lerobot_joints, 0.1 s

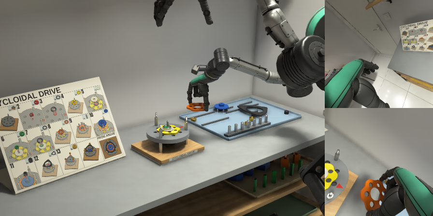R joints 7 40 -1 115 8 -99 64, 442 -412 944, 0 -1 -100, 55 -83 1, 55, tips 15 -1 124, 15 94 125, 6 44 66, -10 41 59, -22 41 54. L joints 98 27 -38 79 52 -115 30, 540 188 1366, 0 1 -100, -100 0 0, 96, tips 15 12 123, 21 -106 124, 4 -106 125, -13 -107 122, -28 -104 102. Torso joints 328. Base. Camera 624 1385 1572, -3 -94 -34, -100 3 0
{"right_j1.pos": 7.1, "right_j2.pos": 40.3, "right_j3.pos": -0.8, "right_j4.pos": 115.5, "right_j5.pos": 8.1, "right_j6.pos": -99.3, "right_j7.pos": 64.3, "right_grip.pos": 57, "right_thumb_x.pos": 15.0, "right_thumb_y.pos": -0.9, "right_thumb_z.pos": 124.2, "right_index_x.pos": 14.8, "right_index_y.pos": 94.0, "right_index_z.pos": 125.0, "right_middle_x.pos": 6.4, "right_middle_y.pos": 43.6, "right_middle_z.pos": 66.2, "right_ring_x.pos": -9.7, "right_ring_y.pos": 41.0, "right_ring_z.pos": 59.5, "right_little_x.pos": -21.6, "right_little_y.pos": 40.7, "right_little_z.pos": 53.9, "left_j1.pos": 97.9, "left_j2.pos": 26.9, "left_j3.pos": -38.4, "left_j4.pos": 79.3, "left_j5.pos": 51.7, "left_j6.pos": -115.1, "left_j7.pos": 30.2, "left_grip.pos": 100, "left_thumb_x.pos": 15.1, "left_thumb_y.pos": 12.0, "left_thumb_z.pos": 123.1, "left_index_x.pos": 21.1, "left_index_y.pos": -105.7, "left_index_z.pos": 124.2, "left_middle_x.pos": 4.0, "left_middle_y.pos": -106.2, "left_middle_z.pos": 125.3, "left_ring_x.pos": -12.5, "left_ring_y.pos": -106.9, "left_ring_z.pos": 121.5, "left_little_x.pos": -28.1, "left_little_y.pos": -104.4, "left_little_z.pos": 102.2, "t1.pos": 328.4, "forward.pos": 0.0, "left.pos": 0.0, "turn_left.pos": 0.0}

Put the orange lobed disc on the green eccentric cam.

{"right_j1.pos": 13.2, "right_j2.pos": 39.8, "right_j3.pos": -5.7, "right_j4.pos": 112.8, "right_j5.pos": 10.3, "right_j6.pos": -95.7, "right_j7.pos": 58.5, "right_grip.pos": 42, "right_thumb_x.pos": 15.2, "right_thumb_y.pos": 7.8, "right_thumb_z.pos": 124.9, "right_index_x.pos": 15.1, "right_index_y.pos": 86.1, "right_index_z.pos": 125.8, "right_middle_x.pos": 6.4, "right_middle_y.pos": 43.6, "right_middle_z.pos": 66.1, "right_ring_x.pos": -9.8, "right_ring_y.pos": 41.2, "right_ring_z.pos": 59.4, "right_little_x.pos": -21.3, "right_little_y.pos": 40.6, "right_little_z.pos": 53.8, "left_j1.pos": 97.9, "left_j2.pos": 26.9, "left_j3.pos": -38.4, "left_j4.pos": 79.3, "left_j5.pos": 51.8, "left_j6.pos": -115.1, "left_j7.pos": 30.2, "left_grip.pos": 100, "left_thumb_x.pos": 15.1, "left_thumb_y.pos": 12.0, "left_thumb_z.pos": 123.1, "left_index_x.pos": 21.1, "left_index_y.pos": -105.7, "left_index_z.pos": 124.2, "left_middle_x.pos": 4.0, "left_middle_y.pos": -106.2, "left_middle_z.pos": 125.3, "left_ring_x.pos": -12.5, "left_ring_y.pos": -106.9, "left_ring_z.pos": 121.5, "left_little_x.pos": -28.1, "left_little_y.pos": -104.4, "left_little_z.pos": 102.2, "t1.pos": 328.4, "forward.pos": 0.0, "left.pos": -0.1, "turn_left.pos": 0.0}
